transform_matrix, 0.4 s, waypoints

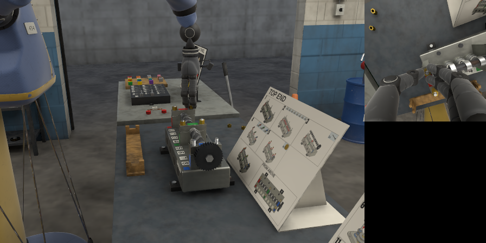R 731 -109 181, 1 1 -100, -34 -94 -1, 3, tips 0 -13 176, 15 12 177, -15 12 177. Base. Camera 561 -1335 513, 10 94 -31, 99 -11 -2
matrix: 0.940 -0.341 0.009 0.731 -0.341 -0.940 0.005 -0.109 0.007 -0.008 -1.000 0.181; gripper: 0.003; thumb: 0.000 -0.013 0.176; index: 0.015 0.012 0.177; middle: -0.015 0.012 0.177
base: 0.000 0.000 0.000

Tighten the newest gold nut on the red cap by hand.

matrix: 0.386 -0.922 0.002 0.734 -0.922 -0.386 0.003 -0.112 -0.002 -0.003 -1.000 0.180; gripper: 0.000; thumb: 0.000 -0.008 0.174; index: 0.015 0.007 0.176; middle: -0.015 0.008 0.176
